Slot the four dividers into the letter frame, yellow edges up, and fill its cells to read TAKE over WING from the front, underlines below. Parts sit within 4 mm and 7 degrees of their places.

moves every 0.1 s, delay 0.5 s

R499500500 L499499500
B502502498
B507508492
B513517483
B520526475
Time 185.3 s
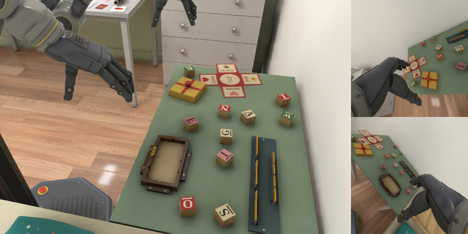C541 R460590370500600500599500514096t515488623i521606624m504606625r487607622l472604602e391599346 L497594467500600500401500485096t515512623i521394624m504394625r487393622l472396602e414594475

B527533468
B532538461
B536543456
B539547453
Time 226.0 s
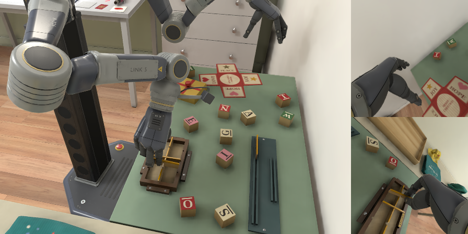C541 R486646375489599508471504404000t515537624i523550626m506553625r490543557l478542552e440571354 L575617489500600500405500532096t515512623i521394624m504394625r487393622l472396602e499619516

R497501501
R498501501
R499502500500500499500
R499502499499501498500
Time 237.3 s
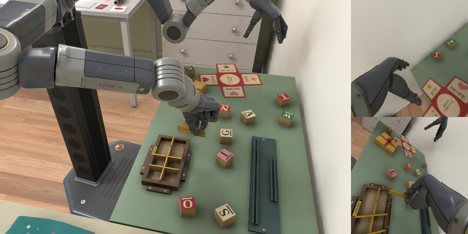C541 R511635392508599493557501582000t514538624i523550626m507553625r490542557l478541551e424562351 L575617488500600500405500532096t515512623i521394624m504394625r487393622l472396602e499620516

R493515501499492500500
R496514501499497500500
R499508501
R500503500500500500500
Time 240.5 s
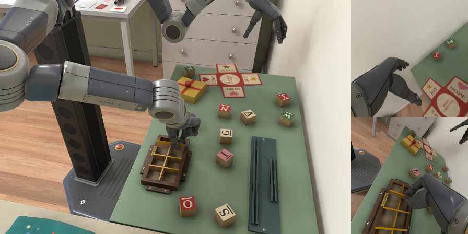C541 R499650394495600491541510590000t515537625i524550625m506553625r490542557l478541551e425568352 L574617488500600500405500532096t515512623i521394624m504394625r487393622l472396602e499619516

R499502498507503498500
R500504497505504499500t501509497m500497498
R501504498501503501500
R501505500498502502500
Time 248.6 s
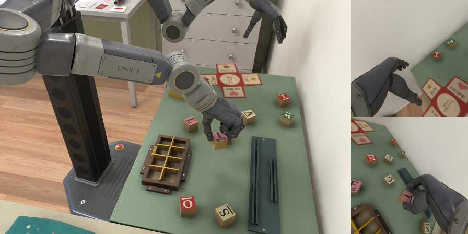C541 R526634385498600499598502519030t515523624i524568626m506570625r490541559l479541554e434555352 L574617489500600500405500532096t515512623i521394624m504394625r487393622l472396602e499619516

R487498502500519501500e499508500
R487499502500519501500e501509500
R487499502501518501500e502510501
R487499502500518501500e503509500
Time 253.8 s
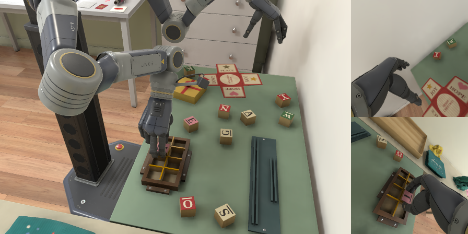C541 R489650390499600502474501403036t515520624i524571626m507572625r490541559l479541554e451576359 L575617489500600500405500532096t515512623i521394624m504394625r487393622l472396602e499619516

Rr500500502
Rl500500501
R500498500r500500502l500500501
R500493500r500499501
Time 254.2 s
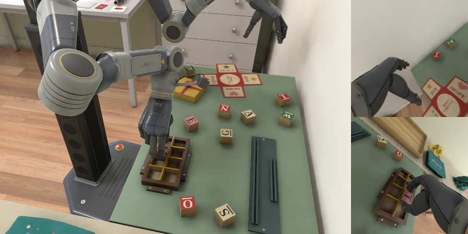C541 R489650390500600502474501403042t516518624i524575626m507575625r490541563l478539557e451576359 L575617489500600500405500532096t515512623i521394624m504394625r487393622l472396602e499619516

R500486501i500501500m500501501
R506478503500497500500e506488499
R514474507500492500500e513483501
R528479512500488500500e523485507
R541487517500485500500e531491514
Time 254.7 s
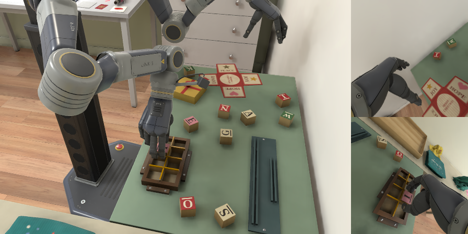C541 R489649390499600502474501403042t516518624i524575626m507575625r490541565l479539559e451576359 L575617489500600500405500532096t515512623i521394624m504394625r487393622l472396602e499619516

R547494519500483500500e533493517
R547498519499483499500e532493519
R547500519500484499500e529495520
R547499519500484499500e526495520
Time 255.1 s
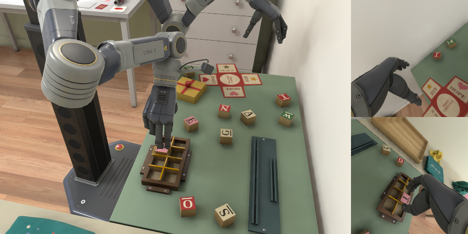C541 R494640391499600501482501402043t516518624i524576626m507576626r490540566l479539559e454571358 L574617488500600500405500532096t515512623i521394624m504394625r487393622l472396602e499619516

R547499519500483499500e525494521
R547499519500483499500e523494521
R547500519500483499500e521497522
R547500518500484499500e519498522
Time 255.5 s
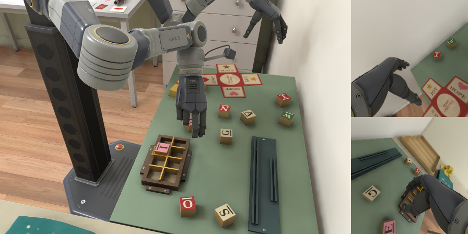C541 R518638400499600501510501400043t516518624i524576626m507576626r490540566l479539559e471567367 L575617489500600500405500532096t515512623i521394624m504394625r487393622l472396602e499619516

R546500518500484499500e518499523
R547499518500483499500e517501524
R547499518500483499500e516502525
R547500518500484499500e515503527
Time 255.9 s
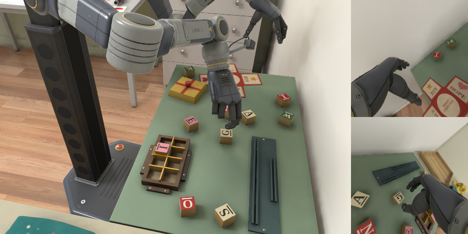C541 R539637408499600500535501406043t516518624i524576626m507576626r490540566l479539559e481564377 L575617489500600500405500532096t515512623i521394624m504394625r487393622l472396602e499619516

R547500518500484499500e515504530
R545502518500484499500e514506532
R539506515500485498500e511509530
R531510511500488498500
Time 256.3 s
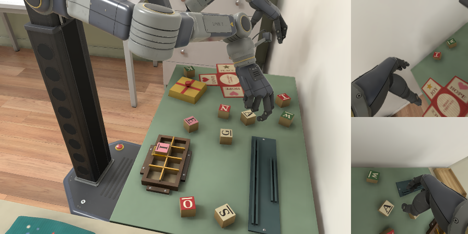C541 R558637415499600500554501416043t516518624i524576626m507576626r490540566l479539559e487564384 L575617489500600500405500532096t515512623i521394624m504394625r487393622l472396602e498619516

R518513506500492499500
R507514502501495499500
R501508499
R499502499
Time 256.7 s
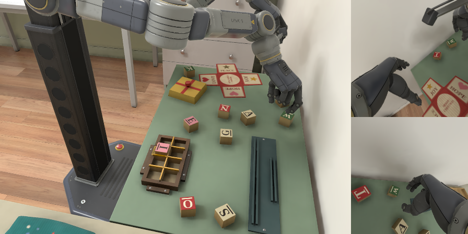C541 R578638423499600500573501432043t516518624i524576626m507576626r490540566l479539559e494565397 L575617489500600500405500532096t515512623i521394624m504394625r487393622l472396602e499620516

hold
hold
hold
hold
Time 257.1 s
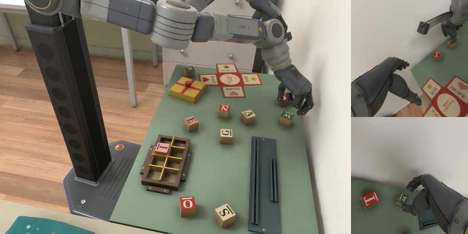C541 R586644426500600500580501440043t516518624i524576626m507576626r490540566l479539559e497570406 L575617489500600500405500532096t515512623i521394624m504394625r487393622l472396602e499619516

R498500499
R497500498
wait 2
R499499500
hold
R499503500
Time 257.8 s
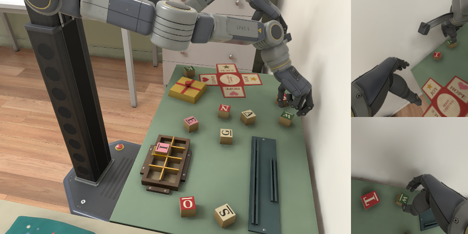C541 R586644425500600500580500440043t516518624i524576626m507576626r490540566l479539559e496570405 L575617489500600500405500532096t515512623i521394624m504394625r487393622l472396602e499619516

R498511500499499500500
R498516500
R498515501
R498509500
hold
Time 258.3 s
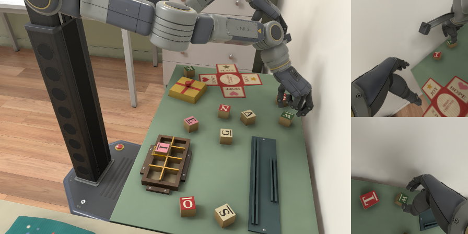C541 R586644425500600500580500440043t516518624i524576626m507576626r490540566l479539559e496571405 L575617489500600500405500532096t515512623i521394624m504394625r487393622l472396602e499619516

hold
Rt499504500i499494500m500495500
R499499500t499505500m500494500
Rt500505500i500493500m500494500
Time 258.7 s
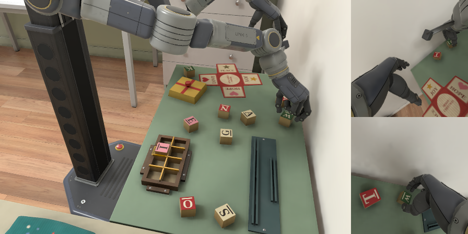C541 R586650425500600499581500441043t516518624i524576626m507576626r490540566l479539559e496574407 L575617489500600500405500532096t515512623i521394624m504394625r487393622l472396602e499619516

Rt500504500i500493500m500494500
Rt500504500i500493500m500494500
Rt500501499i500498499m500499499
Rt501506499i500497499m499498499r500500499
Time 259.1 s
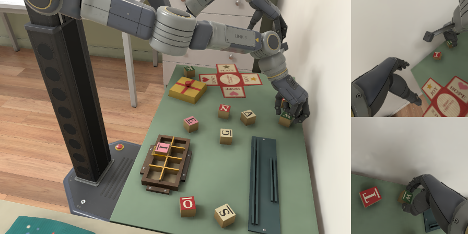C541 R586651425500600499581500441039t515520624i524573626m507574626r490540566l479539559e496574408 L575617489500600500405500532096t515512623i521394624m504394625r487393622l472396602e499619516

Rt501508499r500500497l501501498
R499498500t501508499
R499492500i499496499m500497499r500500497l501500497
R498485500t501506499r500500497l500500498
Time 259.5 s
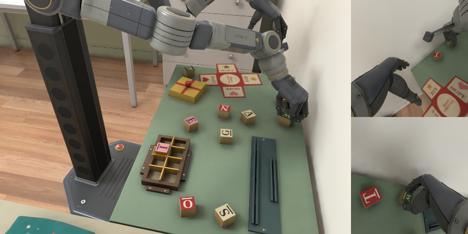C541 R586651425500600499581500441031t515521625i524567626m507568626r490540566l479539559e496574408 L575617489500600500405500532096t515512623i521394624m504394625r487393622l472396602e499619516

R497477499500497500500l500500498e499486488
R496471498501494500500e499483482
R490469497501489500500t500506499r500501498l500501498e493482471
R483472496500484500500
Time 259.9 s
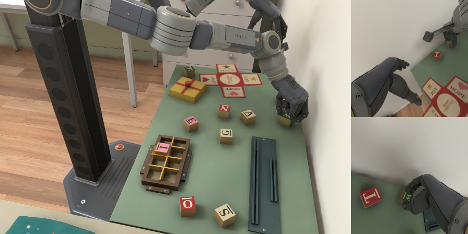C541 R586651425500600499581500441031t515523625i524568626m506568626r490540563l479539557e496574408 L575617489500600500405500532096t515512623i521394624m504394625r487393622l472396602e499619516

R476478493500482500500
R470486492500482500500
R467492491500481500500
R467497491500481501500e474494465
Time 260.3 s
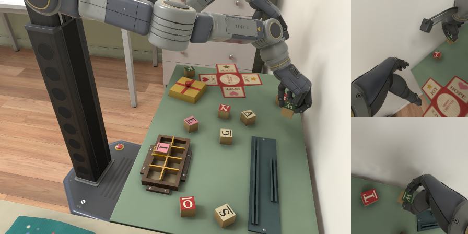C541 R584639425500600500586500449030t515523625i524568626m506568626r490540560l479540555e494567398 L575617489500600500405500532096t515512623i521394624m504394625r487393622l472396602e499619516

R467499491501482501500e474494469
R466499492501482501500e472497471
R466499492500482500500e472497474
R466500491500482500500e472497477
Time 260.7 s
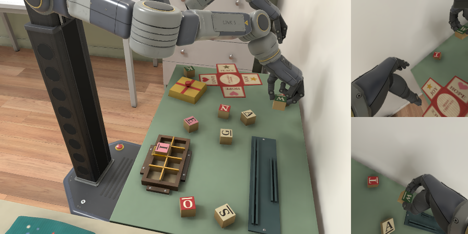C541 R574632422501600499596499471030t515522625i524568626m506568626r490541559l479540554e488563385 L575617489500600500405500532096t515512623i521394624m504394625r487393622l472396602e498619516

R466500491500482501500e470496478
R467499491500482501500e471495481
R467500491500482500500e471494483
R466500492500482500500
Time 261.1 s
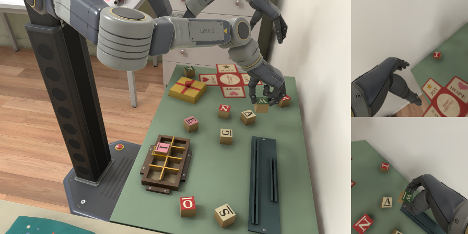C541 R559631418500600500600500499030t515523625i524568626m506568626r490541559l479540554e475561370 L575617489500600500405500532096t515512623i521394624m504394625r487393622l472396602e499619516

R467499492500481500500
R467499491500481501500
R466500491500482501500
R466500492500482500500
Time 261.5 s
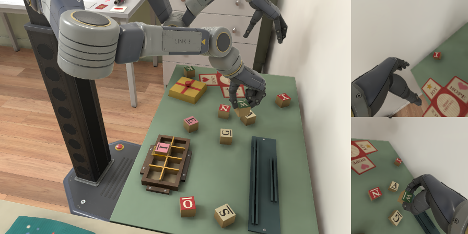C541 R543632414500600500595500530030t515523625i524568626m506568626r490541559l479540554e459558359 L575617489500600500405500532096t515512623i521394624m504394625r487393622l472396602e499619516

R467500492500481500500e470512494
R467500492500481500500e471512496
R467499492500481500500e474511498
R466499492500481500500e474510499
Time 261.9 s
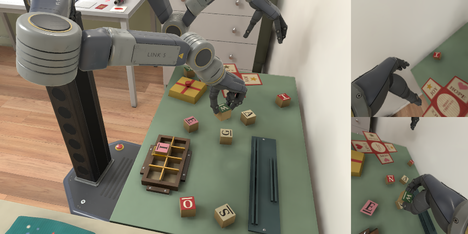C541 R530632410500600500585500552030t515523625i524568626m506568626r490541559l479540554e448557355 L575617489500600500405500532096t515512623i521394624m504394625r487393622l472396602e499619516

R466500491499481501500
R467501491499482501500
R468503492500482500500
R469507493500482500500e484506502
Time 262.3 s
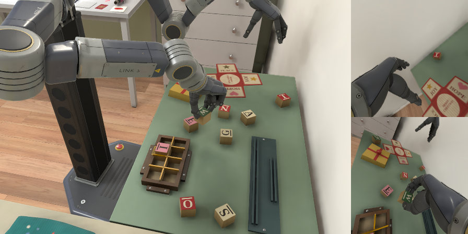C541 R514632406501600500565499576030t515523625i524568626m506568626r490541559l479540554e430563352 L574617488500600500405500532096t515512623i521394624m504394625r487393622l472396602e499619516

R474511494500484500500e491505502
R482515495500487501500
R490516498499492501500
R496514500499496500500
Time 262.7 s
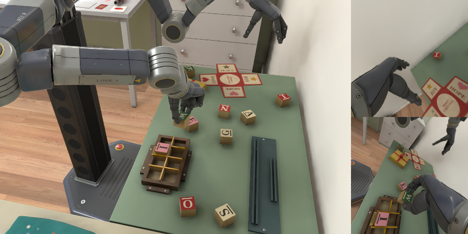C541 R501632403500600500545500589030t515523625i524568626m506568626r490541559l479540554e422566352 L574617488500600500405500532096t515512623i521394624m504394625r487393622l472396602e499619516

R498508501
hold
hold
hold
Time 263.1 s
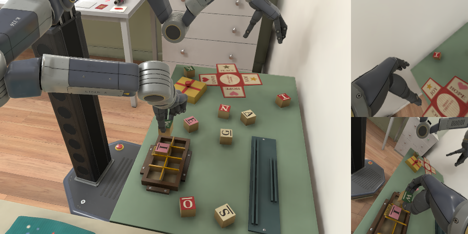C541 R491637400500600501524499597030t515523625i524568626m506568626r490541559l479540554e416569353 L574617488500600500405500532096t515512623i521394624m504394625r487393622l472396602e499619516

hold
hold
R500499501
R501499502
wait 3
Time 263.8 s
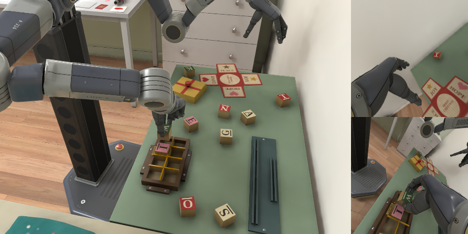C541 R490641400500600500522500598030t515523625i524568626m506568626r490541559l479540554e416571353 L575617488500600500405500532096t515512623i521394624m504394625r487393622l472396602e499619516

R498506501
R498512502499501500500
R499511501
R500507500
R501503498e503498499
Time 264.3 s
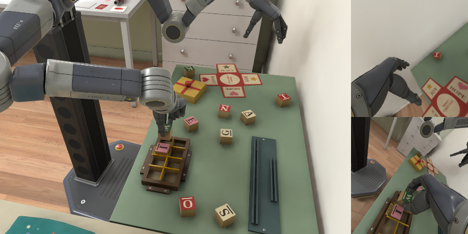C541 R491640401500600500522500598030t515523625i524568626m506568626r490541559l479540554e417571353 L575617488500600500405500532096t515512623i521394624m504394625r487393622l472396602e499619516

R502501498e503498499
R501503498
R500504500
R499503501
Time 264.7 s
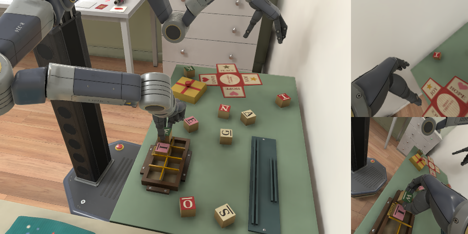C541 R491645401500600499523501597030t515523625i524568626m506568626r490541559l479540554e417574354 L574617488500600500405500532096t515512623i521394624m504394625r487393622l472396602e499619516

R498502502t500505499i500497499m500498499r500501500
Rt500502500i500499500m500499500r500501500
Rt500499500i500501500m500501500r500499500
Rt501498500i500503500m500502500r500499500
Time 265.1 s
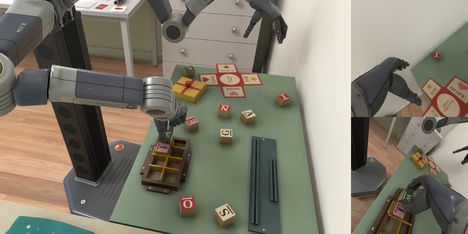C541 R491646399500600499523501597030t515523625i524568626m506568626r490541559l479540554e418574354 L575617488500600500405500532096t515512623i521394624m504394625r487393622l472396602e499619516

Rt501497500i500504500m500504500
Rt501495500i500504500m500504500
Rt501494500i500505500m500505500r500500502l500500502
Rr500500504
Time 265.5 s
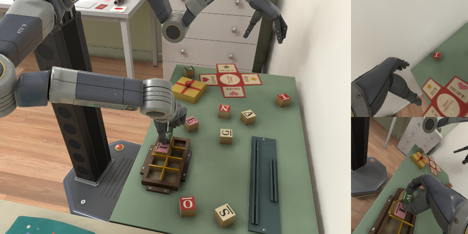C541 R491647400500600499523501597031t514522624i524568626m506568625r490542559l479540554e418574354 L574617489500600500405500532096t515512623i521394624m504394625r487393622l472396602e499619516

Rt501496500
Rr500501503l500500502
Rr500500502
Rr500500502l500500502
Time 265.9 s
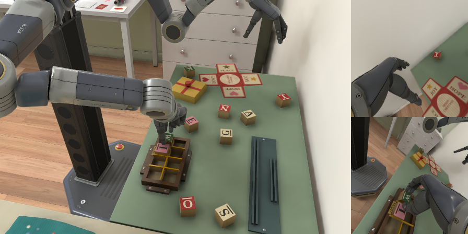C541 R491647400500600499523501597038t515519624i524572626m506573626r490541559l479540554e418574354 L575617489500600500405500532096t515512623i521394624m504394625r487393622l472396602e499619516

Rl500500502
Rt500500501r500500502
hold
R499499501i500501500m500501500l501499501
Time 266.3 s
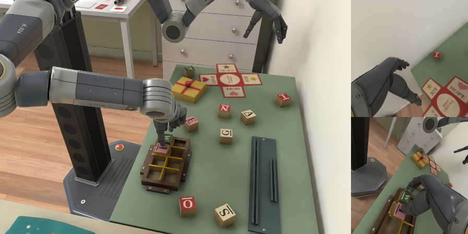C541 R491647400500600499523501597045t515515624i524575626m506575626r490541565l478540557e418574354 L575617489500600500405500532096t515512623i521394624m504394625r487393622l472396602e499619516

R499494501t500499500
R501488501
R509482502500499499500t500502500
R519479504e521491497
R532484506500498500500t500502500e536493498
R542491507500497500500e546497501
R547496508501496500500
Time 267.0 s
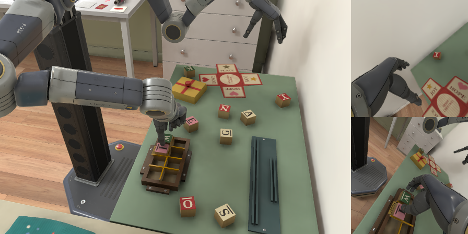C541 R491646400500600499523501597046t515515625i524576626m506576626r490541566l479539559e418574354 L575617488500600500405500532096t515512623i521394624m504394625r487393622l472396602e499619516

R548498508500496500500
R547500509500497500500e550503514
R545501508500497500500e547502517
R539506507500497499500e541505519
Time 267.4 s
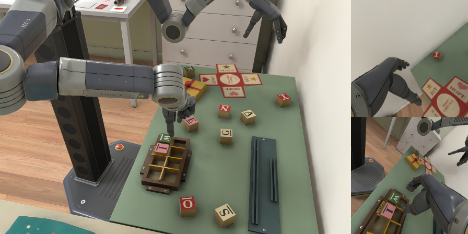C541 R502638401501600499520501598045t515517625i524576626m506576626r490541566l479539559e431570353 L574617488500600500405500532096t515512623i521394624m504394625r487393622l472396602e499619516

R530510506500498499500e532507518
R518512503e520507513
R507512501500499500500
R501507500
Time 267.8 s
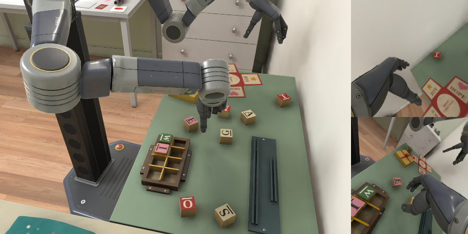C541 R521638404500600500516500599044t515517625i524576626m506576626r490541566l479539559e448572356 L575617488500600500405500532096t515512623i521394624m504394625r487393622l472396602e499619516

hold
hold
R498507500500501499500
R498515500
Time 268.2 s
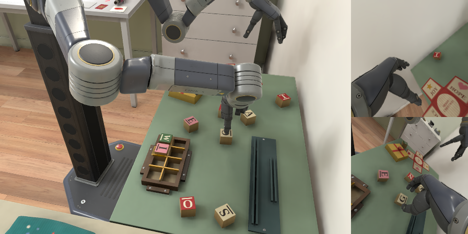C541 R535643406500600500512500599044t515517625i524576626m506576626r490541566l479539559e463575364 L575617489500600500405500532096t515512623i521394624m504394625r487393622l472396602e499619516

R499516500
R499512501
R499507501
hold
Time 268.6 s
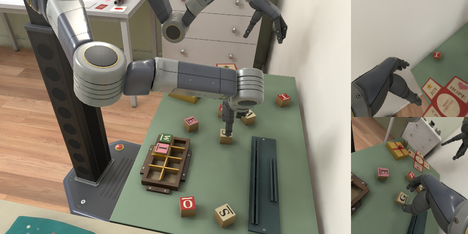C541 R535644406500600500512500599044t515517625i524576626m506576626r490541566l479539559e463575364 L574617489500600500405500532096t515512623i521394624m504394625r487393622l472396602e499619516

hold
Rt500505500i500495500m500495500
Rt500506500i500494500m500494500
Rt500506500i500494500m500494500
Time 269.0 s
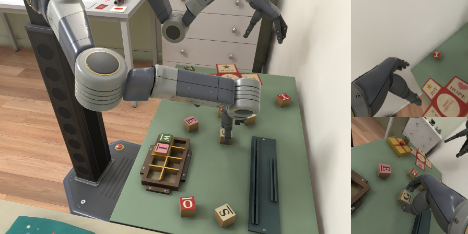C541 R535650406500600501512499599044t515517625i524576626m506576626r490541566l479539559e463579365 L575617489500600500405500532096t515512623i521394624m504394625r487393622l472396602e499619516

Rt500506500i500494500m500494500
Rt500506500i500494500m500494500
Rt500503499i500498499m500499499
Rt500508498i499497499m500498499r500500498l500500499
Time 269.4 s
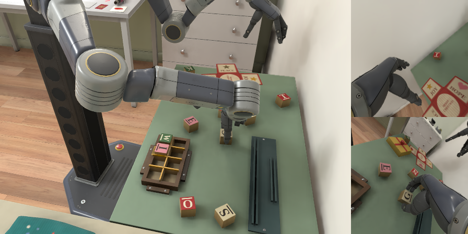C541 R535651406500600500512500599037t515520625i524572626m506573626r490541566l479539559e463580366 L575617489500600500405500532096t515512623i521394624m504394625r487393622l472396602e499619516

Rr500500497l500500497
R499498501t500508498i499496499m500496499
R499493501r499500497l500500497
R499486500499501500500r499500497e502491497
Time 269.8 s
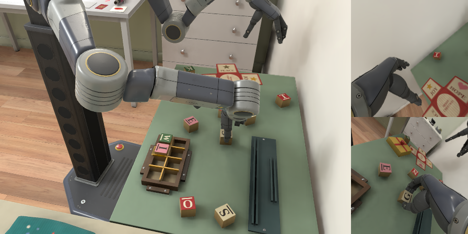C541 R535651406500600500512500599031t515523625i524568626m506568626r490541566l479539559e463580366 L575617489500600500405500532096t515512623i521394624m504394625r487393622l472396602e499619516

R499480500499504500500e498487494
R498477501500507500500t501508499r500501497l500501498e494488492
R497479500501511500500e488489490
R496484499500516500500
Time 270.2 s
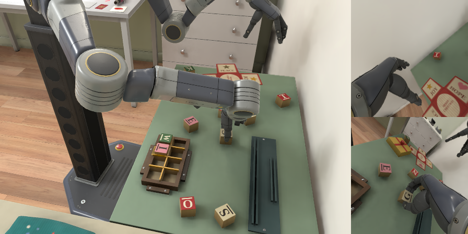C541 R535650406500600500512500599030t515524624i523569625m507569626r490540563l479539556e463579365 L575617489500600500405500532096t515512623i521394624m504394625r487393622l472396602e499619516

R495487498500518500500
R494488497500518500500
R493488496500518500500
R492489495500518500500e482488491
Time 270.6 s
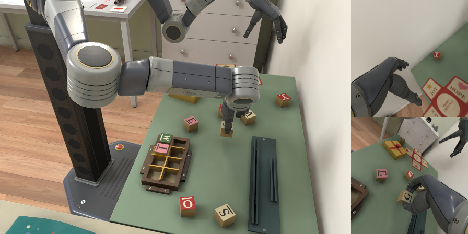C541 R535642405500600500520500598030t515524625i523569625m507569626r490541560l478540554e461575363 L575617489500600500405500532096t515512623i521394624m504394625r487393622l472396602e499619516

R491491494500518500500e481485491
R490493494500518500500e481485492
R489494494500518500500e482483493
R489495493500518500500
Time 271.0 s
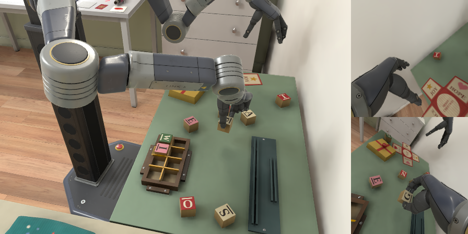C541 R533636404500600500549500587030t515524625i523569625m507569626r490541559l478540554e450570357 L575617489500600500405500532096t515512623i521394624m504394625r487393622l472396602e499619516

R488497493500518500500
R488497493500519500500
R488498493500519500500
R488499493500518500500e494475500
